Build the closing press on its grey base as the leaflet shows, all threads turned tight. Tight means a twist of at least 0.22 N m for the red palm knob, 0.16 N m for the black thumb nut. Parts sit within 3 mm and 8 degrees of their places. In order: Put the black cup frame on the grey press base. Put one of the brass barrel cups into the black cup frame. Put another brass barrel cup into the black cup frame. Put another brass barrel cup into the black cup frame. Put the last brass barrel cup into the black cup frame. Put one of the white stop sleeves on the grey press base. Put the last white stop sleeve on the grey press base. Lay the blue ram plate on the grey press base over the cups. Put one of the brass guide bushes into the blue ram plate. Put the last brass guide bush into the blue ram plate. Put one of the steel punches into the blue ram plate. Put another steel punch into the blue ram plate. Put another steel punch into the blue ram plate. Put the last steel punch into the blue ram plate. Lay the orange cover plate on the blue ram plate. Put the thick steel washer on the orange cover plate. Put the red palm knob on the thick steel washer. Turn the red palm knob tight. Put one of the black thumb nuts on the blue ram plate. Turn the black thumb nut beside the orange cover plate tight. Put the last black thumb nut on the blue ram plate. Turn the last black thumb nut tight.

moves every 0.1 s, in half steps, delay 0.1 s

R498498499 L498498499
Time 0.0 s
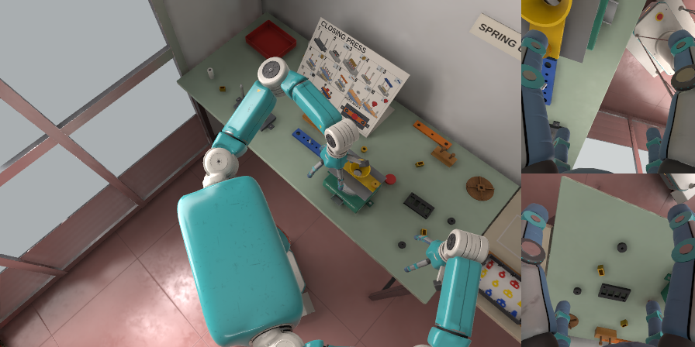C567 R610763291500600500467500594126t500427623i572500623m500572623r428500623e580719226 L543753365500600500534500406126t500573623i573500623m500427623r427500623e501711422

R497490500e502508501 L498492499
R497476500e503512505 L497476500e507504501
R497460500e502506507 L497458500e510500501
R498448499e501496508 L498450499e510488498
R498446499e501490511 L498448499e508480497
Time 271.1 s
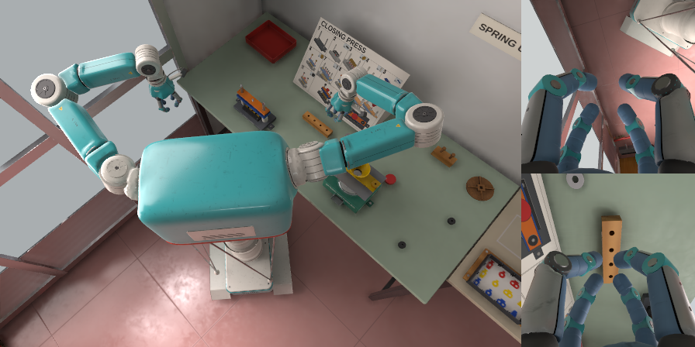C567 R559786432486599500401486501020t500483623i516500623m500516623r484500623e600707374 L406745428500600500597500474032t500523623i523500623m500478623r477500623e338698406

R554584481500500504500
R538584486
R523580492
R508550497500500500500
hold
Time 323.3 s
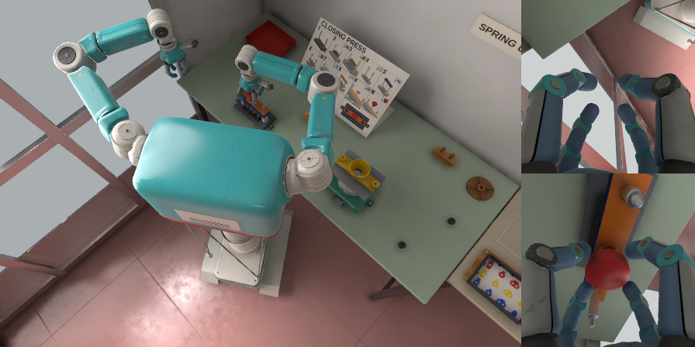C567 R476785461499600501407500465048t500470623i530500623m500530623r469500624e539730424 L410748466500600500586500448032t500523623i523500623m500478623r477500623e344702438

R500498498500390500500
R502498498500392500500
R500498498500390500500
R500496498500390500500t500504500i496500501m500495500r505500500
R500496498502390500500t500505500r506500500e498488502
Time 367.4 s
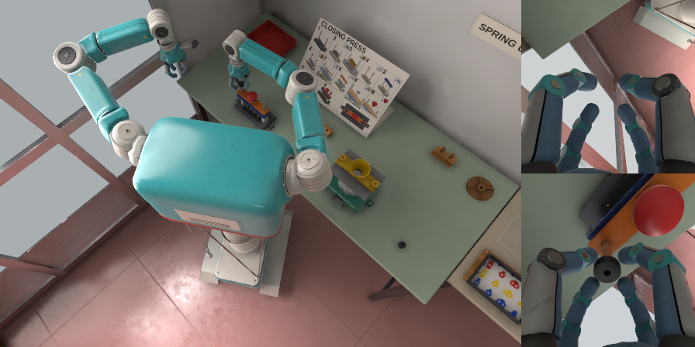C567 R465780472497600498434497425032t500477623i522500623m500523624r478500623e521729425 L410748466500600500586500448032t500523623i523500623m500478623r477500623e344702438

R500498498500388500500t500506500m500494500
R500496498500388498500t500506500i494500500m500494500r505500500
R500496498500390500500t500502500i494500500m500494500r506500500
R497496496500406500500t500503498i496500498m500496498r505500498
R497498496500480500500t500507496i491500495m500491495r509500495
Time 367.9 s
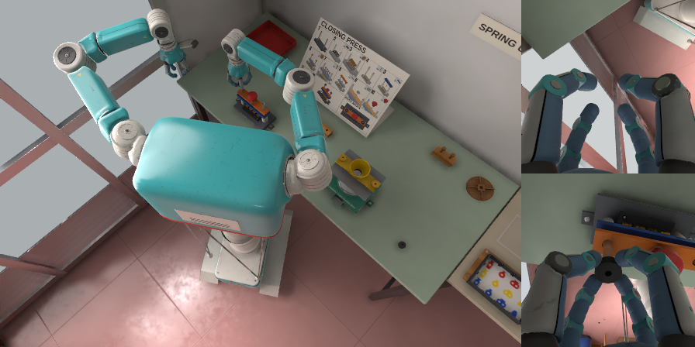C567 R465780472500600496529497404022t500482624i518500624m500518624r482500624e519728425 L410748466500600500586500448032t500523623i523500623m500478623r477500623e344702438

R498498498500560500500t500510495i486500493m500487493r513500493e504498499
R500496498500602500500i486500493
R500496498502610500500t500508497i488500495m500490495r509500496
R500496498502610500500t500506497i491500496m500492496r507500497
R500496498500610500500
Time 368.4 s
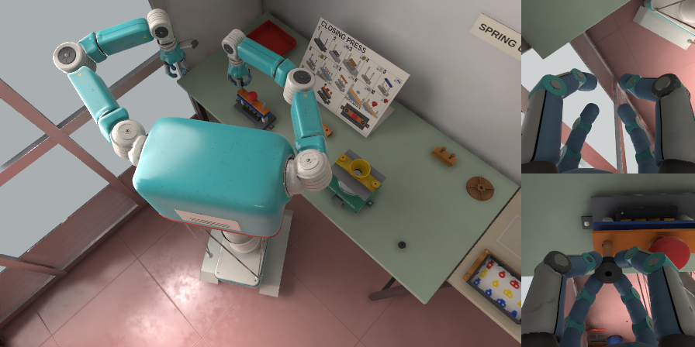C567 R465780472498600497486497401020t500483623i517500623m500516623r484500623e519728425 L410748466500600500586500448032t500523623i523500623m500478623r477500623e344702438

R499496496500610502500
R499496496500610502500e512504500
R500496498500610500500
R499496496500610500500t500508496i489500494m500490495r510500495
R499496496500610500500t500507497i491499495m500492496r508499496
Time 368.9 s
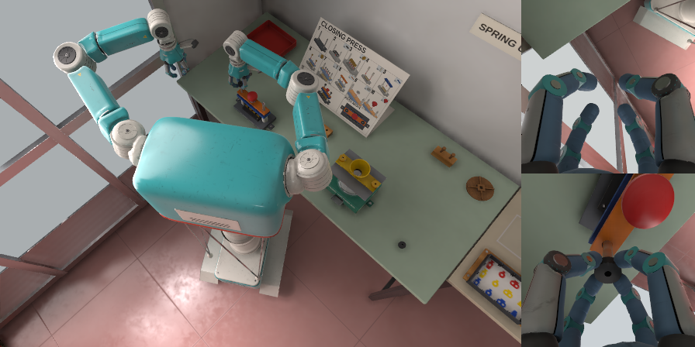C567 R465780472497600500409497460020t500483623i517500623m500516623r484500623e522730425 L410748466500600500586500448032t500523623i523500623m500478623r477500623e344702438

R499496496500610500500i491499496r509499496
R497496496500610500500i492499496r508499496
R497496496500610502500i491499496r509499496
R499496496500610502500t500508496i490499495m500490495r510499495
R497496496500610500500i488499495m500489495r512499495e493506497
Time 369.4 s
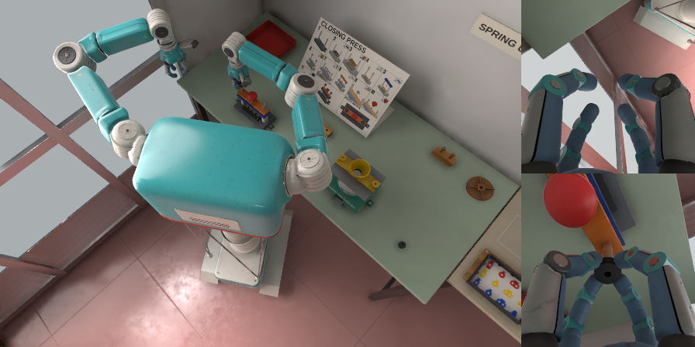C567 R465780472499600503423497564020t500483623i517500623m500516623r483500623e521734424 L410748466500600500586500448032t500523623i523500623m500478623r477500623e344702438

R497496496498610500500t500509496i488499494m500488494r512499494
R498496498500610500500i488499494r512499494
R498496498500610500500i488499494r512499494
R497496496500610500500i488499494r512499494
R497496496500610502500t500508497i489499495m500489495r511499495e491506497
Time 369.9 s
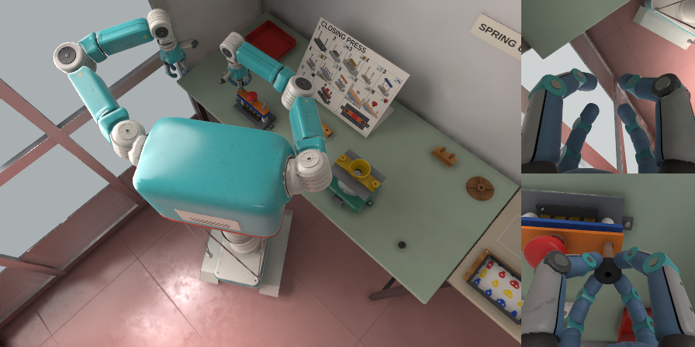C567 R465780472502600503504497600020t500484623i516500622m500516623r484500623e518735424 L410748466500600500586500448032t500523623i523500623m500478623r477500623e344702438

R498496498502610502500t500508496i488499494m500488494r512499494
R498496498500610500500i488499494r512499494
R498496498500610500500i488499494r512499494
R498496498500610500500i488499494r512499494
R500496498500610500500
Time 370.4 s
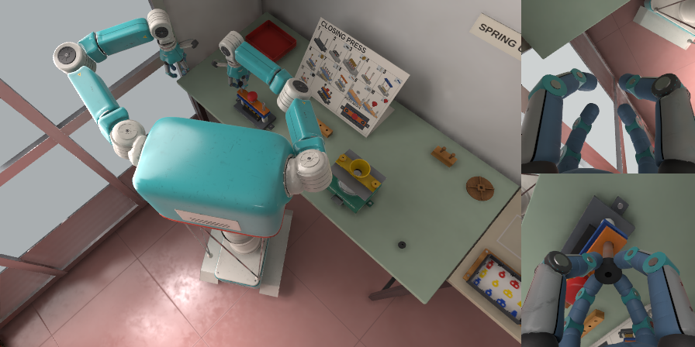C567 R465780472503600500587497549019t500484623i516500623m500517623r484500623e515738423 L410748466500600500586500448032t500523623i523500623m500478623r477500623e344702438

R500496498500610500500e493506497
R500496498500602500500t500507497i490499495m500490495r510499495
R500496498502566500500t500506498i491499497m500492497r507499497
Rr508499497
R500496498500504500500i491499496r507499497
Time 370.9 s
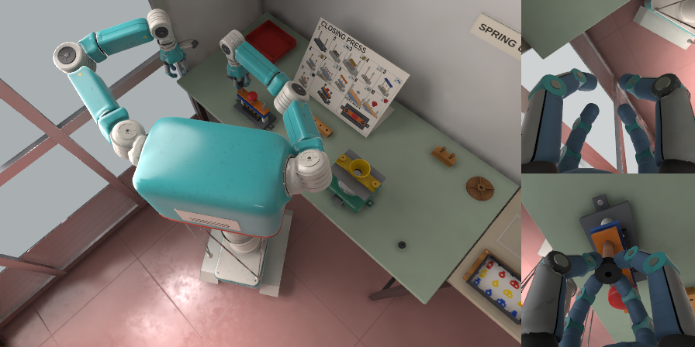C567 R465780472502600497593497464020t500483623i517500623m500516623r484500622e513740422 L410748466500600500586500448032t500523623i523500623m500478623r477500623e344702438

R500496498i490499495
hold
Rt500505498i493499497m500493497r506499498
Rt500502499i498500499m500498499r502500499
Rt500499500i501500500m500501500r499500500
Rt500498500i502500500m500502500r498500500
R500496498500492500500t500497500i503500500m500503500r497500500
R500496498500454500500t500496500i503500500m500504500r496500500
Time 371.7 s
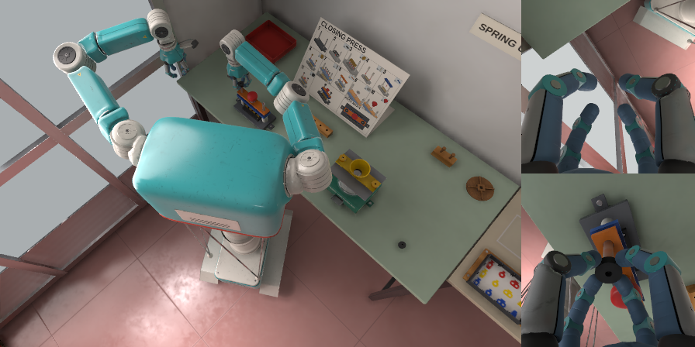C567 R465780472502600497593497462023t500482623i519500623m500518623r482500623e513740422 L410748466500600500586500448032t500523623i523500623m500478623r477500623e344702438

R500498498502414500500m500503500r497500500
R500498498502396500500
R500498498500392500500r499500500
R500496498500390500500r499500500
R500496498500390500500e513486506
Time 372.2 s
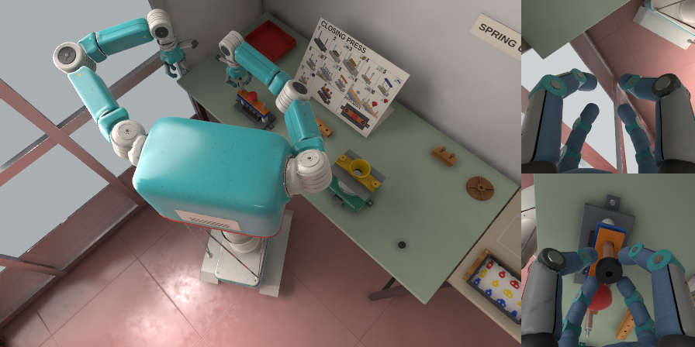C567 R465780472503600500594497533030t500478623i522500623m500522623r479500623e515738423 L410748466500600500586500448032t500523623i523500623m500478623r477500623e344702438

R500496498500390498500
R500496498500390500500
R500498498500390500500
R500498498500390500500
R500496498500390500500
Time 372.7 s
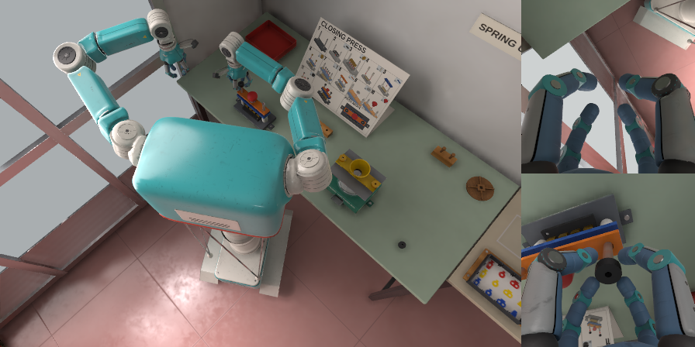C567 R465780472502600503521497598031t500478623i522500623m500522623r478500623e518736424 L410748466500600500586500448032t500523623i523500623m500478623r477500623e344702438

R502496498500390500500
R500496498500390500500e513486504
R500498498500390500500
R500498500500390500500
R500496498502390500500
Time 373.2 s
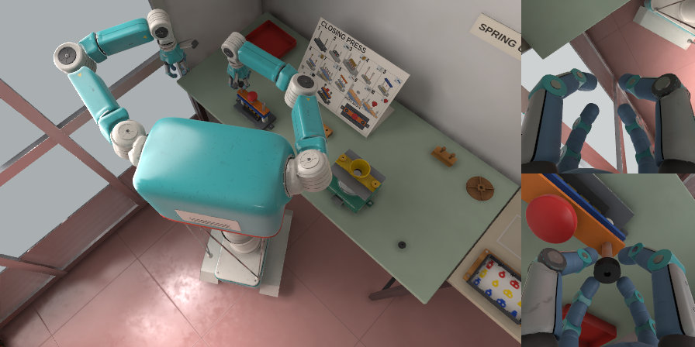C567 R465780472499600503428497569031t500478623i522500623m500522623r478500623e521733425 L410748466500600500585500448032t500523623i523500623m500478623r477500623e344702438

R500496498502390500500
R500496498500390500500
R500498500500390498500
R500498500500388500500
R500498498500390500500e494486503
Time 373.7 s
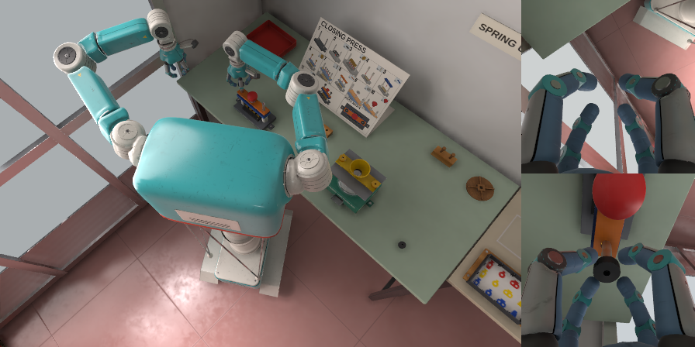C567 R465780472497600501403497475031t500478623i522500623m500522623r478500623e521731425 L410748466500600500586500448032t500523623i523500623m500478623r477500623e344702438

R500496498502390500500
R500496498502390500500
R500498498500390500500t500505500i495500500m500496500r504500500
R500498498500390500500t500506500m500495500
R500496498500390500500t500506500i494500500m500495500r505500500
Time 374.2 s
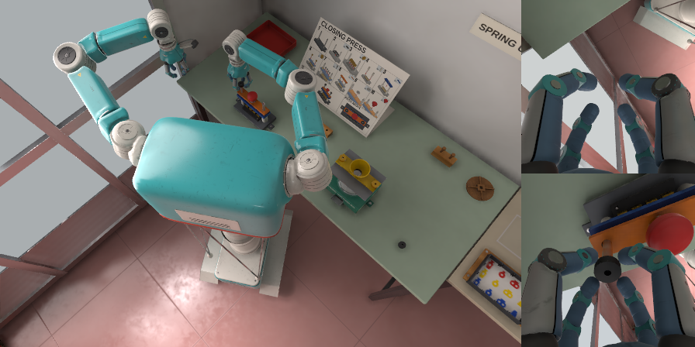C567 R465780472498600497470497405029t500479623i521500623m500521623r479500623e520729425 L410748466500600500586500448032t500523623i523500623m500478623r477500623e344702438

R500496498500390500500t500501500i499500500m500495500r505500500
R498496498500404500500t500500499m500495500r505500500
R497498496500478500500t500504498i495500498m500496498r503500499
R500498498502560500500t500509496i489500495m500492495r506500496e506498501
R500498498500602500500t500512495i483500492m500487493r510500494
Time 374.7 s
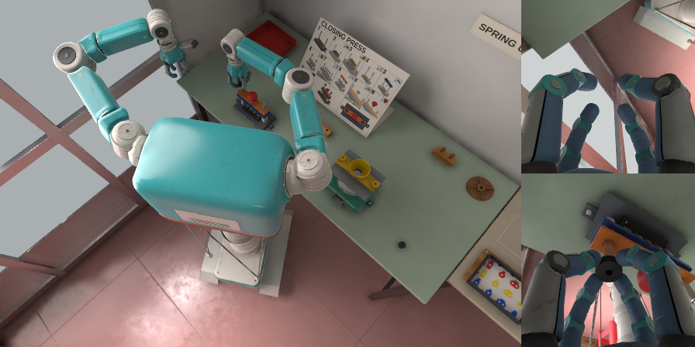C567 R465780472500600496543497410022t500482623i519500624m500517624r484500624e518728425 L410748466500600500586500448032t500523623i523500623m500478623r477500623e344702438

R500496498500610500500m500487493r512500494
R499496496500610500500
R499496496500610500500r511500495
R499496496500610500500
R499496496500610500500e506502501
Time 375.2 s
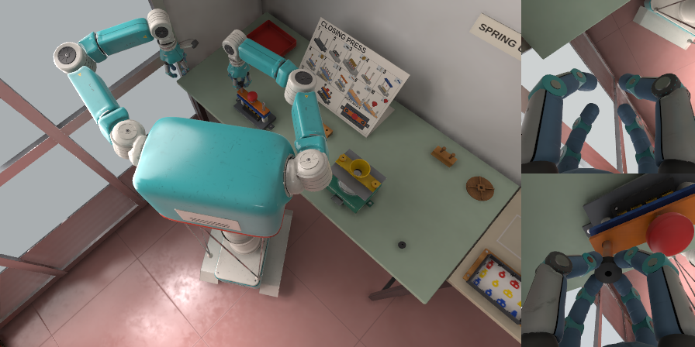C567 R465780472497600498441497419019t500483623i517500623m500516623r484500622e521730425 L410748466500600500586500448032t500523623i523500623m500478623r477500623e344702438

R499496496500610500500
R499496496500610500500
R499496496500610502500
R497496496500610502500
R497496496500610500500
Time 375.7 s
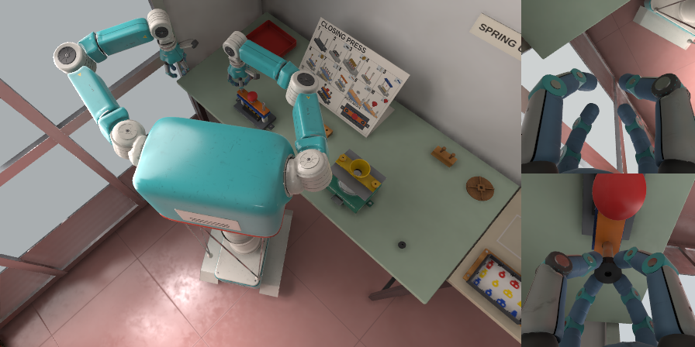C567 R465780472497600501400497498019t500483623i517500623m500516623r484500623e522731425 L410748466500600500586500448032t500523623i523500623m500478623r477500623e344702438

R497496496500610500500
R497496496500610500500
R497496496500610500500e495504497
R497496496500610502500
R497496496500610502500
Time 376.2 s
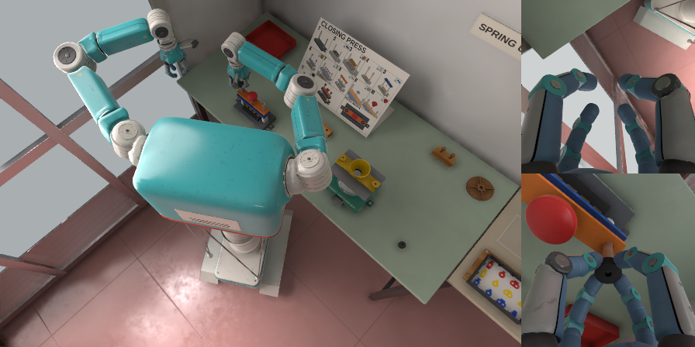C567 R465780472500600503445497584019t500484623i516500623m500516623r484500623e520734424 L410748466500600500586500448032t500523623i523500623m500478623r477500623e344702438

R498496498500610500500
R498496498500610500500
R498496498500610500500
R498496498500610500500
R498496498500610500500e489504498
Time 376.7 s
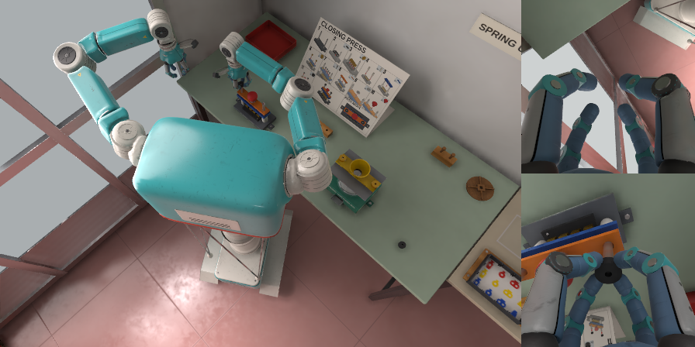C567 R465780472503600502542497591019t500484623i517500623m500516623r484500623e517736424 L410748466500600500586500448032t500523623i523500623m500478623r477500623e344702438

R498496498502610500500
R500496498502610500500t500509496m501486494r512500494
R500496498500610500500m501486494
R500496498500610500500m501486494
R500496498500602500500m501486493
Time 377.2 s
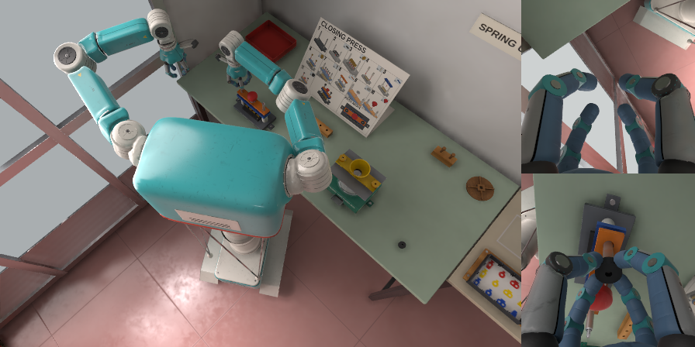C567 R465780472503600499599497512019t500484623i517500623m500516623r484500623e514738423 L410748466500600500586500448032t500523623i523500623m500478623r477500623e344702438

R500496498500566500500m501487493
Rm501487493
Rm501487493
Rm501487493
Rt500507497i489500495m501490495r509500496
Rt500502499i496500499m500496499r503500499
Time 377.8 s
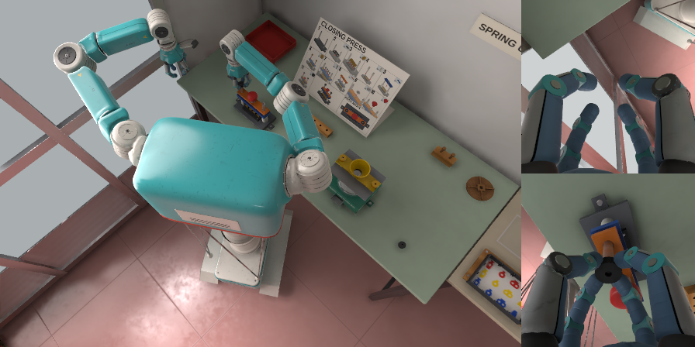C567 R465780472502600497593497464020t500484623i517500623m500517623r484500623e513740422 L410748466500600500586500448032t500523623i523500623m500478623r477500623e344702438

Rt500499500i501500500m500501500r499500500
Rt500498500i502500500m500502500r498500500
R500498498500492500500t500497500i503500500m500503500r497500500
R500498498500456500500t500496500i504500500m500504500r496500500
R500496498502416500500r497500500e511488504
R500496498502394500500
R500498498500390500500i501500499r499500500
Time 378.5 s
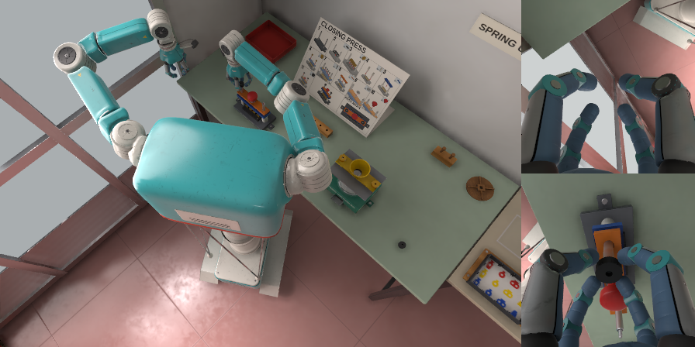C567 R465780472503600498600497495029t500479624i522500624m500521623r480500623e514739423 L410748466500600500586500448032t500523623i523500623m500478623r477500623e344702438

R500498498500392500500r499500500
R500496498500390500500
R500496498500390500500r499500500
R500498498500390500500e515486505
R500498498500390500500
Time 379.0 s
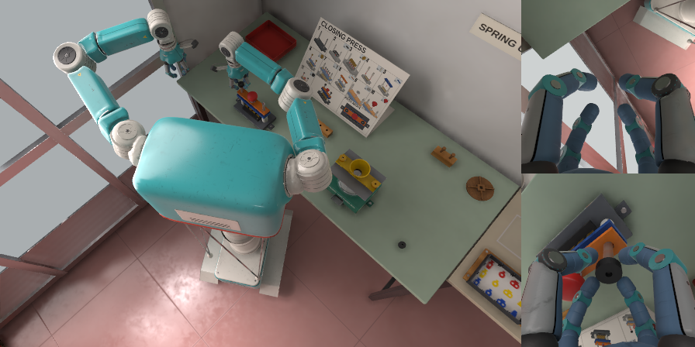C567 R465780472503600502557497582031t500478624i523500623m500522623r478500623e517737423 L410748466500600500586500448032t500523623i523500623m500478623r477500623e344702438

R500496498500390500500
R500496498500390500500
R500498498500392500500
R500498498500390500500
R500496498500390500500
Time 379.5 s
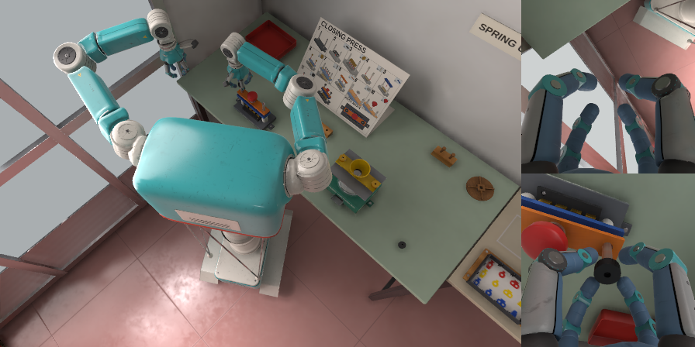C567 R465780472500600503461497592031t500478624i523500623m500522623r478500623e520734424 L410748466500600500586500448032t500523623i523500623m500478623r477500623e344702438

R500496498502390500500
R500496498502390500500e507486503
R500498500500390498500
R502498500500390498500
R500498498500390500500
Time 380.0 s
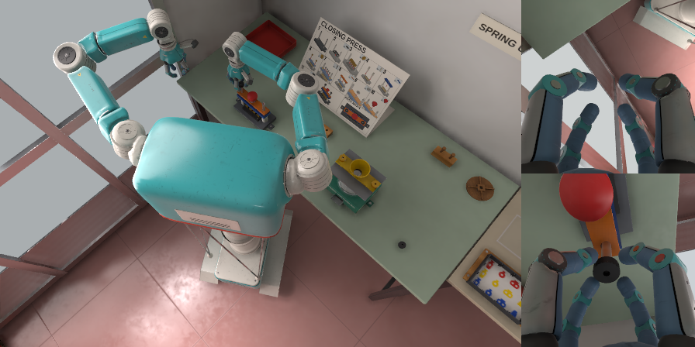C567 R465780472497600502401497515031t500478624i523500623m500522623r478500623e522731425 L410748466500600500586500448032t500523623i523500623m500478623r477500623e344702438

R500496498500390500500
R500496498500390500500
R500496498500390500500
R500498498500390500500
R500498500502390500500t500505499i497500500m500495499r504500500
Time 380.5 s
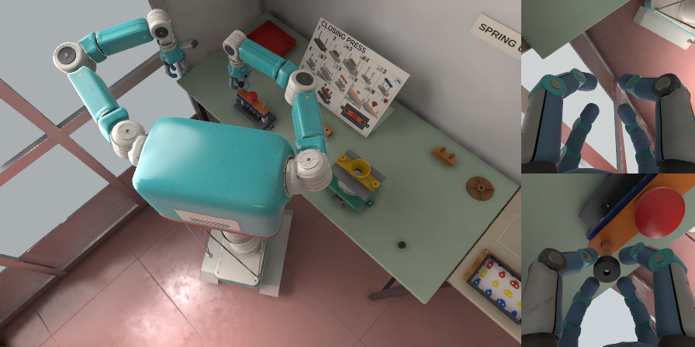C567 R465780472497600498443497418031t500478624i523500623m500522623r478500623e520729425 L410748466500600500586500448032t500523623i523500623m500478623r477500623e344702438

R500498498500390500500t500506499i491500500m500494499e494486501
R500496498500390500500t500506500i496500500m500495500r504500500
R500496498500390500500t500499500i495500500m500496500r505500500
R497496496500406500500t500499500i500500499m500501500
R498498498500480500500t500501499i499500500m500499500r501500500
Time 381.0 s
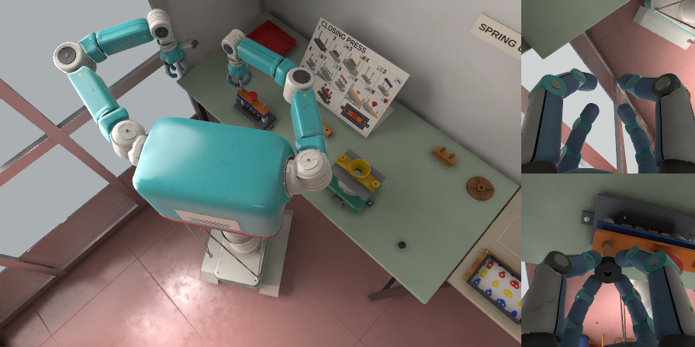C567 R465780472500600496531497405022t500482624i518500623m500518623r482500623e519727425 L410748466500600500586500448032t500523623i523500623m500478623r477500623e344702438

R500498498500560500500t500511496i488500495m500489495r510500495
R500498498500600500500t500518492i477500488m500478488r520500488
R500496498500608500500t500521488i471500481m500472482r527500482e510506498
R500496498502608500500i472500482r526500483
R499496496502608500500t500517490i476500485m500477485r522500486
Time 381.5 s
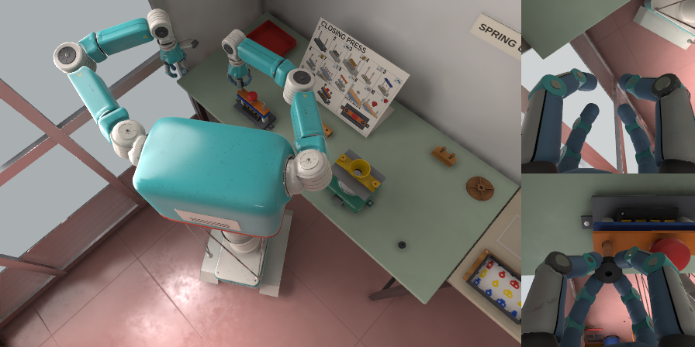C567 R465780472498600497488496401018t500484623i517500623m500516623r485500622e519728425 L410748466500600500586500448032t500523623i523500623m500478623r477500623e344702438

R499496496500610502500t500514492i480500489m500481489r517500490
R499496496498610502500t500515492i479500488m500480488r519500489e508504501
R499496496500610500500t500517490i476500486m500477486r521500487
R499496496500608500500t500519489i474500484m500475484r524500485
R499496496500608500500t500520488i473500482m500474483r525500483
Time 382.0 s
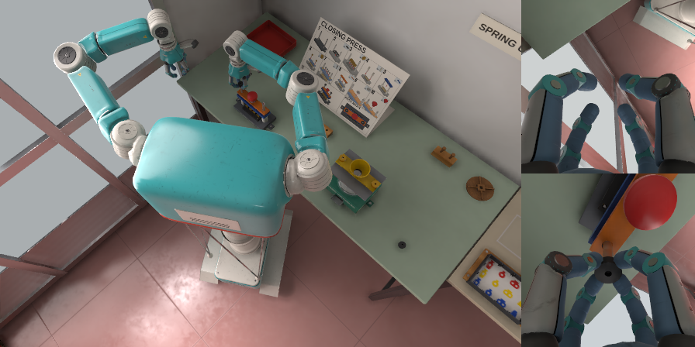C567 R465780472497600500410497457018t500484623i517500623m500515622r485500622e522730425 L410748466500600500586500448032t500523623i523500623m500478623r477500623e344702438

R499496496500610500500i473500483
R499496496500610500500
R497496496500608502500
R497496496500608502500e498506498
R497496496500608500500
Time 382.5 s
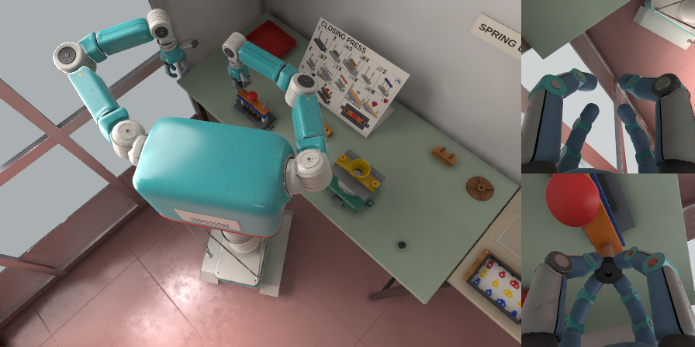C567 R465781472499600503421497561018t500484623i516500623m500515622r485500622e521733425 L410748466500600500586500448032t500523623i523500623m500478623r477500623e344702438

R497496496500608500500
R497496496500610502500
R497496496500610502500
R497496496500608500500e487504498
R497496496500608500500
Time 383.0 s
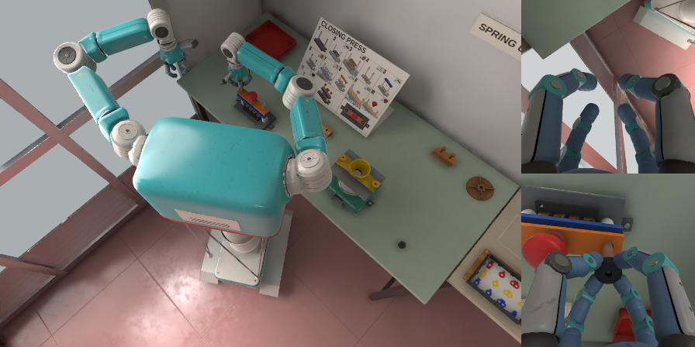C567 R465781472502600503509497600018t500484622i516500623m500516622r485500622e519735424 L410748466500600500586500448032t500523623i523500623m500478623r477500623e344702438

R498496498500608500500
R498496498500608500500
R498496498500602500500
R498496498500566500500
hold
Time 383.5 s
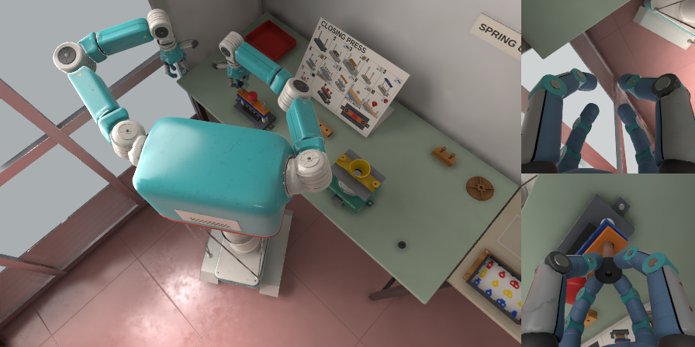C567 R465781472503600500582497557018t500484622i516500623m500516622r485500622e516737423 L410748466500600500586500448032t500523623i523500623m500478623r477500623e344702438

hold
hold
R498496498502530500500
R498496498500558500500m499473483r525500485e498500498
R498496498500570500500m499473483r524500485
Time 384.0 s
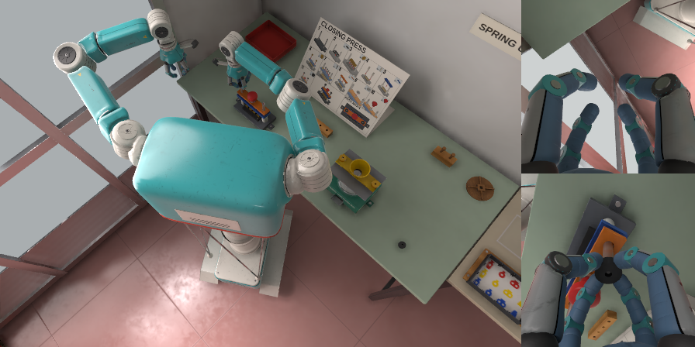C567 R465781472504600500591497541019t500484622i516500623m500516622r485500622e515738423 L410748466500600500586500448032t500523623i523500623m500478623r477500623e344702438

R500496500500566500500t500518489i472500482m499472482
R500496498500542500500m499471480r525501484
Ri473501482m499471480r525501484
Ri473501482m499472481r524501484
Ri473501482m499472482r524501485
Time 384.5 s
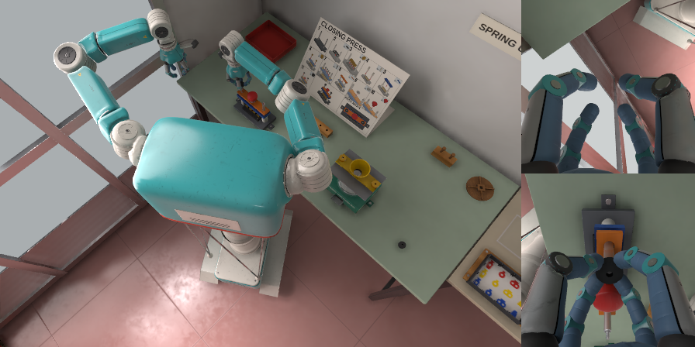C567 R465780472503600498600497500018t500485622i516500623m500517623r485500622e514738423 L410748466500600500586500448032t500523623i523500623m500478623r477500623e344702438

Rt500514492i478501487m499478487r519501489
Rt500505498i492500497m500492497r507500497
Rt500499500i501500500m500501500r499500500
Rt500498500i502500500m500502500r498500500
Rt500497500i503500500m500503500r497500500
Rt500496500i503500500m500503500r496500500
Rt500495500i505500499m500504499r495500500
Ri504500500m500503500
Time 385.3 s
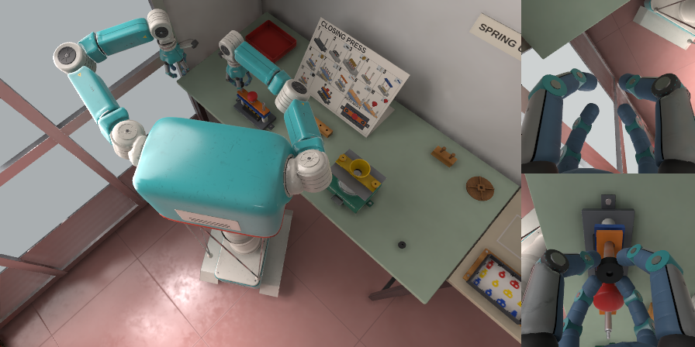C567 R465780472503600498600497499028t500480623i521500623m500522623r480500623e514738423 L410748466500600500586500448032t500523623i523500623m500478623r477500623e344702438

Rt500497500r497500500
Rm500501500
R500492498
R500468498
R502446498
R502458498
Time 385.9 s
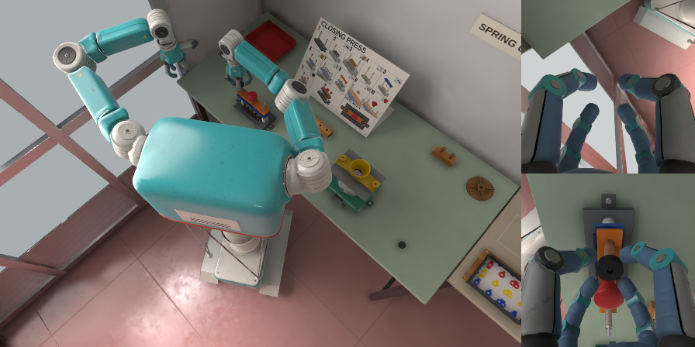C567 R465778472503600498600497499033t500477623i524500623m500523623r477500623e514737423 L410748466500600500586500448032t500523623i523500623m500478623r477500623e344702438

R500482498
hold
hold
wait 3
R500500500
hold
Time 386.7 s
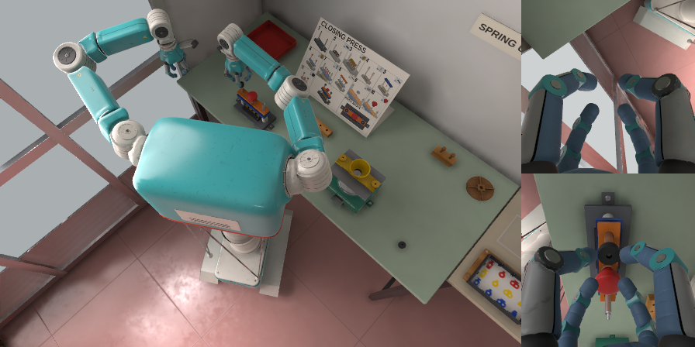C567 R465773472503600498600497499033t500477623i524500623m500523623r477500623e514735424 L410748466500600500586500448032t500523623i523500623m500478623r477500623e344702438

hold
hold
R535484492500502500500t500497500i502500500m500502500r497500500e543498504
R571474485502504500500e587494507
R596480481500506500500e608502499
